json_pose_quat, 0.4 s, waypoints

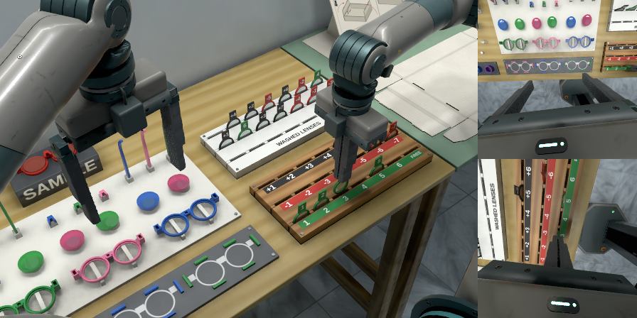R 447 -132 59, 0 0 -100, -99 11 0, 2. L 511 247 263, 0 0 -100, 0 -100 0, 128. Base. Camera 49 437 771, 56 -45 -70, -66 -75 -5
{"right": {"position": [0.447, -0.132, 0.059], "rotation": [0.001, 0.666, -0.746, 0.001], "gripper": 0.002}, "left": {"position": [0.511, 0.247, 0.263], "rotation": [0.000, -1.000, 0.000, 0.001], "gripper": 0.128}, "base": [0.000, 0.000, 0.000]}

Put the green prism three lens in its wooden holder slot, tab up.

{"right": {"position": [0.446, -0.132, 0.038], "gripper": 0.000}}
